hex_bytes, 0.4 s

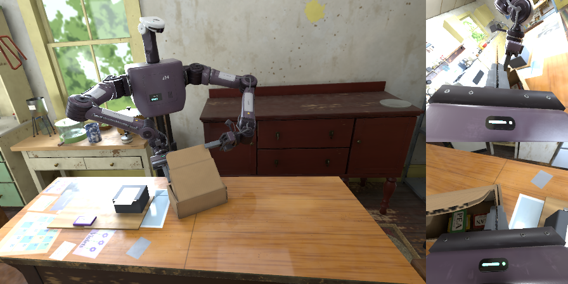R -227 614 955, 34 59 -74, -92 5 -38, 2. L -63 518 1065, -91 0 -42, -29 72 63, 2. Base. Camera 743, -3 42 91, 100 7 0

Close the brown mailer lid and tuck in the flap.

8008008007FF8077FDD5C7FC8027FF800800800FFF800800800
